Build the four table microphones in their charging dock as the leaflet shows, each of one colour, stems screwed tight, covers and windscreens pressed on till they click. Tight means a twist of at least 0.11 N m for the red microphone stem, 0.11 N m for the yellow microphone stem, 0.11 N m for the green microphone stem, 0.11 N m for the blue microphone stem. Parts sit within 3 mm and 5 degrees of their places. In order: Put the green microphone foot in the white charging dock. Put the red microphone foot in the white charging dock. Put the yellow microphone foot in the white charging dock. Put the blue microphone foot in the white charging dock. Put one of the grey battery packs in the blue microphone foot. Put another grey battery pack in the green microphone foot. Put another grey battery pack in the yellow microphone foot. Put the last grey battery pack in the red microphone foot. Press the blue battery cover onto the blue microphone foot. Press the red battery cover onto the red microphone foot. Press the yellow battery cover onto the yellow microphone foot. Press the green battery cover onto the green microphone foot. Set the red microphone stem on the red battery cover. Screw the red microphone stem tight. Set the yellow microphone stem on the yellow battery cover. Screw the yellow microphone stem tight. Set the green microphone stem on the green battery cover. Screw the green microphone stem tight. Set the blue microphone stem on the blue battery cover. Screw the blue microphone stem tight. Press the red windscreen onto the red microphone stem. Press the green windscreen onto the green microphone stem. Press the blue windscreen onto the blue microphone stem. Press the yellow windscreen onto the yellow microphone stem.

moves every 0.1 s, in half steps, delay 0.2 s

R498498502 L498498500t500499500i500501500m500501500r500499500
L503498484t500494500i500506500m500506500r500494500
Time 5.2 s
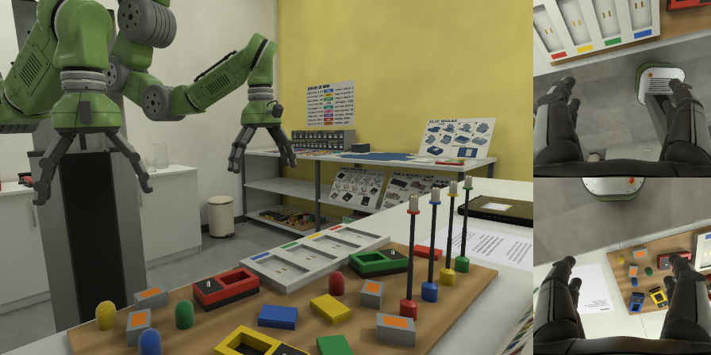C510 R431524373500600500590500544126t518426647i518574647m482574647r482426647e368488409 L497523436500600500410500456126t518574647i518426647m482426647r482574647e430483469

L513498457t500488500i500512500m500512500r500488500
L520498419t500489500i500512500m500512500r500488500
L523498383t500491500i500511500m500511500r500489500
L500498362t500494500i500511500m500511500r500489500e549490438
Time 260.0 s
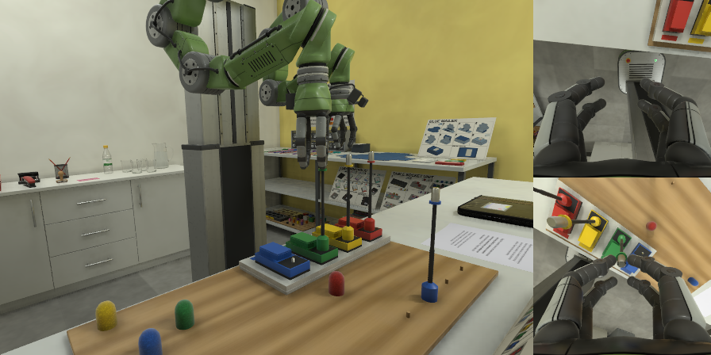C510 R523519405500600500474500404011t519486646i518514646m482513646r482486646e462467452 L556516493500600500428500430049t518533647i518468647m482468647r482532647e509470551

Rt500499500i500496500m500496500r500505500
Ri500501500m500496500r500505500
Rm500495500r500505500
Rr500505500
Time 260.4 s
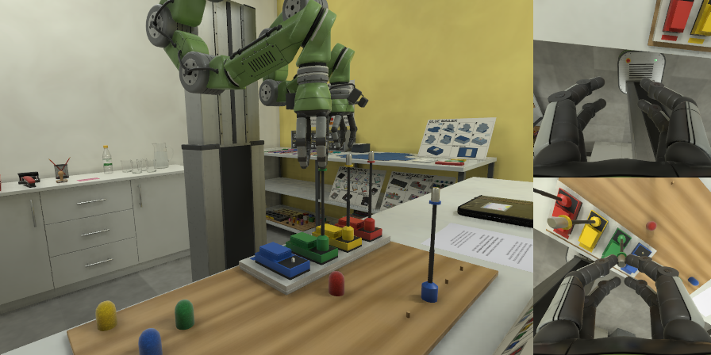C510 R523519405500600500474500404011t519486647i518513647m482509646r482492647e462467452 L556516493500600500428500430049t518533647i518468647m482468647r482532647e509470551

Rt500501500i500498500m500499500r500501500
R500498502t500510497i500485495m500488494r500512494
Rt500502500i500498500m500497500r500502500
R500500502500504500500t500503499i500496498m500495498r500506498
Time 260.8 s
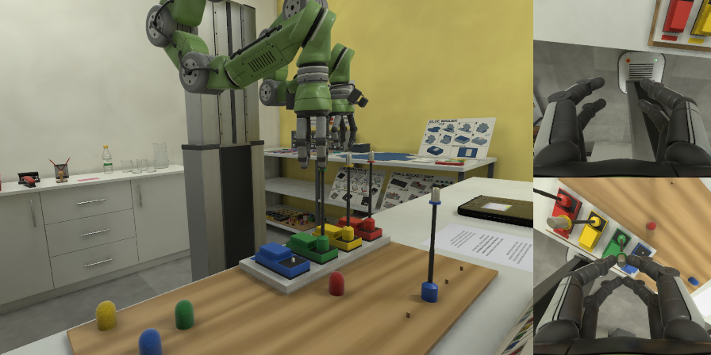C510 R523519405500600500474500404008t519488646i518511646m482506646r482495646e462467452 L556516493500600500428500430049t518533647i518468647m482468647r482532647e509470551

R500500502500510500500t500511495i500484492m500483492r500517491
R502500504500524500500t500519490i500472484m500472483r500528482
R504498506500544500500t500521489i500469482m500469480r500531479
R505498510500576500500
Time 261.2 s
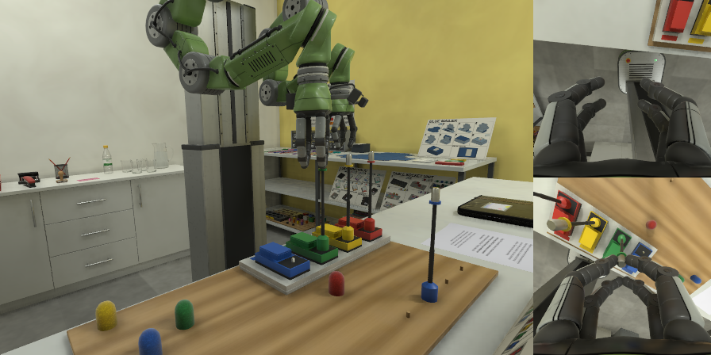C510 R523519406500600500466500406006t519489646i518511646m482506646r482495646e462468452 L556516493500600500428500430049t518533647i518468647m482468647r482532647e509470551

R509498513500602500500
R513498511500616500500
R517498509500620498500
R518498505500620498500
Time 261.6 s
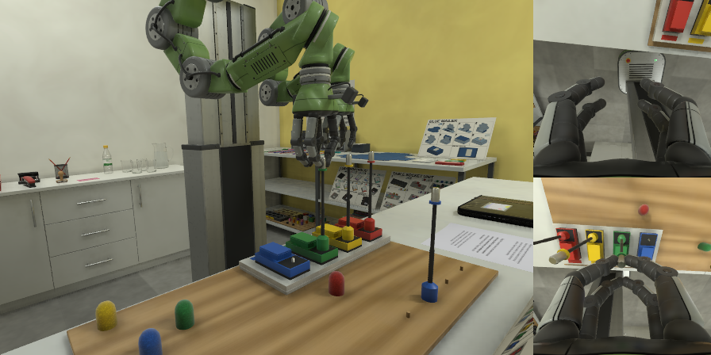C510 R525519408500600500416500446005t519489646i518510646m482505646r482496646e463471451 L556516493500600500428500430049t518533647i518468647m482468647r482532647e509470551

R518498501500618500500
R518498497502618500500
R517498493500620500500
R515498489500620500500
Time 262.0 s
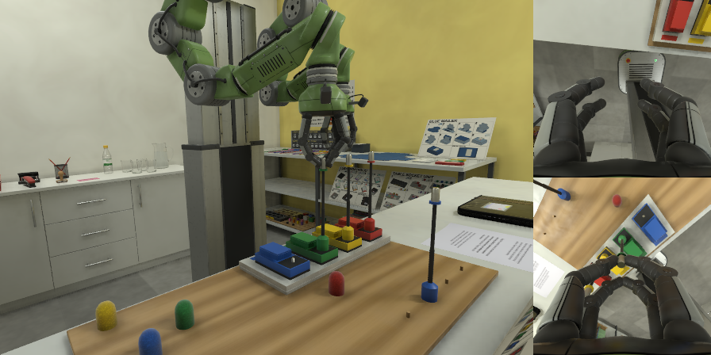C510 R528519408500600500404500527005t519489646i518510646m482505646r482496646e466476449 L556516493500600500428500430049t518533647i518468647m482468647r482532647e509470551

R513498487500620500500e517512489
R509498485500618500500e515504491
R505498484500618500500e511502493
R501498484500620500500e509502493
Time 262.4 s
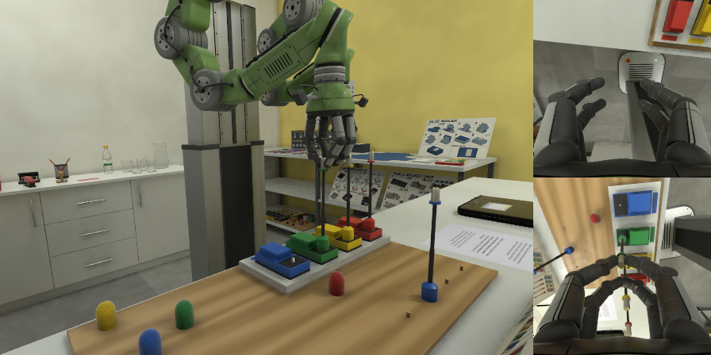C510 R531519405500600500467500594005t519489646i518510646m482505646r482496646e470479446 L556516493500600500428500430049t518533647i518468647m482468647r482532647e509470551

R497500482500620500500e506500494
R493498481500620500500e504498496
R491498485500618500500e500498498
R489500487500618500500e498500500
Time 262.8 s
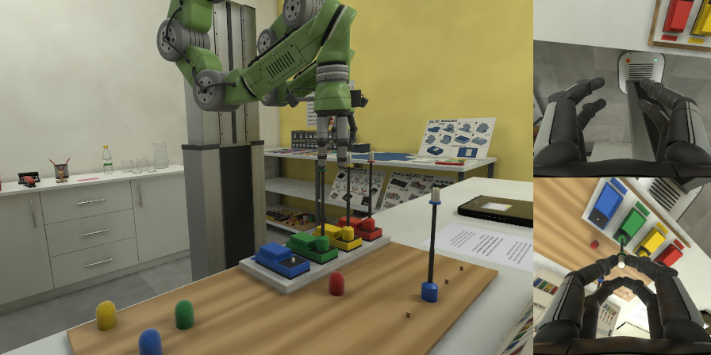C510 R531519402500600500540500592005t519489646i518510646m482505646r482496646e471479445 L556516493500600500428500430049t518533647i518468647m482468647r482532647e509471551

R485500489500618500500e496498502
R483498493500620500500e494500504
R480498496500620500500e492502505
R480500500500620500500e489502507
